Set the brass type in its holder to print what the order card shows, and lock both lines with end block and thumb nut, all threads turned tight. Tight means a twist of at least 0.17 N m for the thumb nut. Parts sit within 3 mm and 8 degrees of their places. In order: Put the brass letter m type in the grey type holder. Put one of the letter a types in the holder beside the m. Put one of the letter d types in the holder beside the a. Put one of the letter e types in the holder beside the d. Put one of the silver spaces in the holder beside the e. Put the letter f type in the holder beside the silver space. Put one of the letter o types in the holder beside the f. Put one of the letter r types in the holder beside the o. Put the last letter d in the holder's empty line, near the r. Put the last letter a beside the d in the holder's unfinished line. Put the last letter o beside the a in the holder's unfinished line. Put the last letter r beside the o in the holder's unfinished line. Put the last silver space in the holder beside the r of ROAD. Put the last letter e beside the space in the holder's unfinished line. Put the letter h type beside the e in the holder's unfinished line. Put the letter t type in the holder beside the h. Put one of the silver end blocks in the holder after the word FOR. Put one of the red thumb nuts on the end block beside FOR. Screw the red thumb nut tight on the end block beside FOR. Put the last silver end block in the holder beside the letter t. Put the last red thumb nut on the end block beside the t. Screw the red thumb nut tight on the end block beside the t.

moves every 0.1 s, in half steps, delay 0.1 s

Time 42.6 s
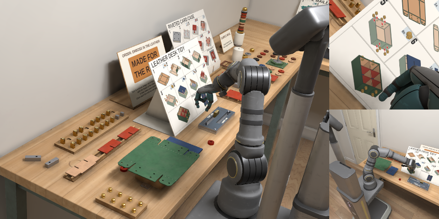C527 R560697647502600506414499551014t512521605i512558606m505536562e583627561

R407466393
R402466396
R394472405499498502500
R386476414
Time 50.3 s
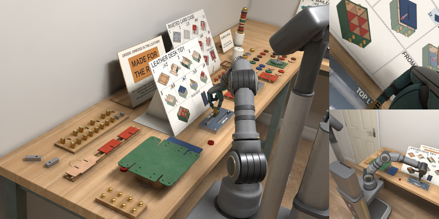C527 R578705668520598497416519551004t515527605i514549605m506538553e581640583

hold
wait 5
R497508500503500497500
R499518502505500497500t500511496
R499524502
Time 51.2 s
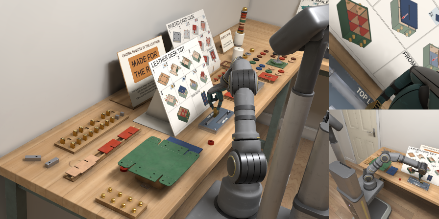C527 R578706668520598498416519551004t515527605i514549605m506538553e581639583

R499524502
R496520502
R495514503
R493508505
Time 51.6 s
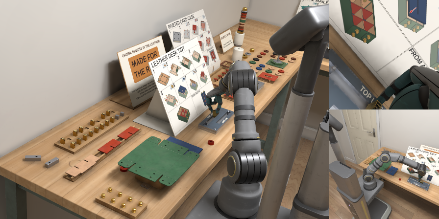C527 R578709668521598499416518551003t514527604i514549605m506538553e580639583

R493504505502500501500
R497504503506500508500
R503504500510500516500
R508506496513500524500
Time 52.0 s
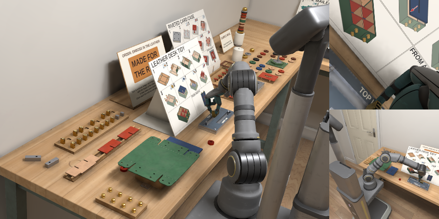C527 R577710669519598501416516551004t513527604i514549605m506538553e580640583

R510508498515500526500
R511508499513500522500
R509506502508500515500
hold
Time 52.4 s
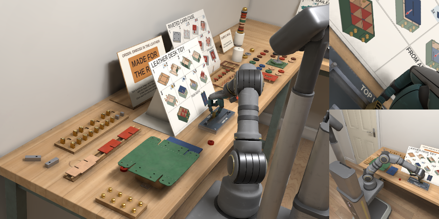C527 R578711669506599508415501552004t513527604i514549605m506538553e585638582

hold
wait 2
R500498500t500505499i500495499
Rt500499500i500499500
R499496502i500501500
